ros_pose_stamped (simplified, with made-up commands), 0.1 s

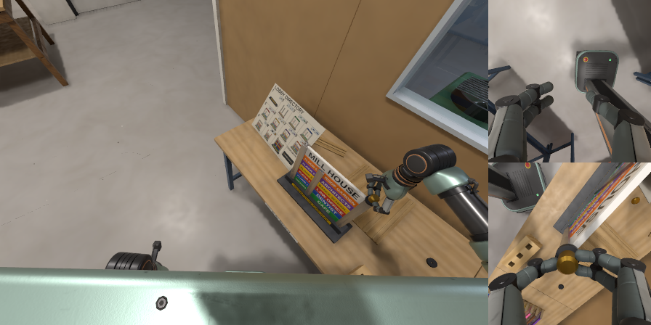R 389 -430 329, 1 0 -100, 98 -18 1, 19, tips 0 -22 130, 12 15 130, -12 13 130. L 152 251 241, 0 3 -100, -4 -100 -3, 49, tips 0 34 146, 12 -32 146, -12 -32 146. Base. Camera 121 0 943, 55 1 -83, 2 -100 0
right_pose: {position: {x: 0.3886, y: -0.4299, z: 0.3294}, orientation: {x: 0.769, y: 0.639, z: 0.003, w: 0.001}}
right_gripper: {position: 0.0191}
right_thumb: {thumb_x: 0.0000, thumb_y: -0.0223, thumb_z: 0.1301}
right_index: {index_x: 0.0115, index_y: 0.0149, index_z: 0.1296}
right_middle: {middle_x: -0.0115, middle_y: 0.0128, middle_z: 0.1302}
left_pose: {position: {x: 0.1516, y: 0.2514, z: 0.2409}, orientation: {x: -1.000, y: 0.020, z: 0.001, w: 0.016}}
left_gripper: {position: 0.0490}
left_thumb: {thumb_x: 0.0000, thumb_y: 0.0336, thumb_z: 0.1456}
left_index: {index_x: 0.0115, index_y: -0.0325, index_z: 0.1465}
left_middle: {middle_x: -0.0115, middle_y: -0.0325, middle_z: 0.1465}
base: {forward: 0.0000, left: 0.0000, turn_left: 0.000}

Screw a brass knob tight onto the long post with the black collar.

right_pose: {position: {x: 0.3869, y: -0.4313, z: 0.3285}, orientation: {x: 0.897, y: 0.442, z: 0.000, w: -0.001}}
right_gripper: {position: 0.0045}
right_thumb: {thumb_x: 0.0000, thumb_y: -0.0152, thumb_z: 0.1265}
right_index: {index_x: 0.0115, index_y: 0.0092, index_z: 0.1276}
right_middle: {middle_x: -0.0115, middle_y: 0.0087, middle_z: 0.1286}
left_pose: {position: {x: 0.1515, y: 0.2514, z: 0.2410}, orientation: {x: -1.000, y: 0.020, z: 0.001, w: 0.016}}
left_gripper: {position: 0.0496}
left_thumb: {thumb_x: 0.0000, thumb_y: 0.0338, thumb_z: 0.1456}
left_index: {index_x: 0.0115, index_y: -0.0328, index_z: 0.1465}
left_middle: {middle_x: -0.0115, middle_y: -0.0328, middle_z: 0.1465}
base: {forward: 0.0000, left: -0.0001, turn_left: 0.000}
